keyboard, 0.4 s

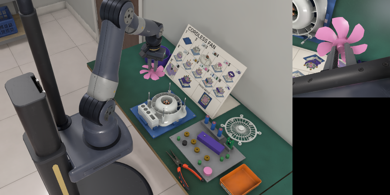R 37 973 1151, -1 100 1, -94 -1 35, 18. Base. Camera 1128, 0 72 70, 100 -1 0

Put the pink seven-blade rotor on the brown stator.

> d39 r5 s86 q4 x18
